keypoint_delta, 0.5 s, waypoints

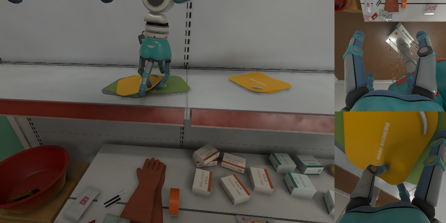R -40 177 458, -10 99 2, 96 10 -24, 11, tips 0 -12 124, 96 0 108, 0 12 124, -96 0 108. L -120 -21 163, 0 100 0, 77 0 63, 126, tips 0 73 123, 73 0 123, 0 -73 123, -73 0 123. Camera 1180, 0 50 86, 100 0 0

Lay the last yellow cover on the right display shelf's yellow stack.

R499470501512501496492499501t500502499i500500500m500488501r500500500 L500500500
